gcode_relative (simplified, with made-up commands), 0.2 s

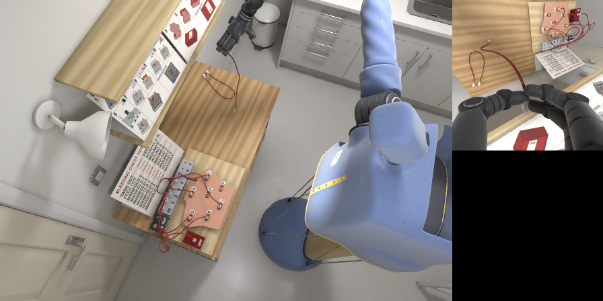R 744 -425 1360, 34 41 -85, 18 86 48, 0, tips 0 -14 160, 15 4 159, -15 12 161. Base. Camera 389 439 2438, 14 -35 -93, -93 -37 0

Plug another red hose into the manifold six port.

G91 G1 X8.8 Y-11.0 Z-5.1 A4.1 B3.9 C-11.0 S0.0
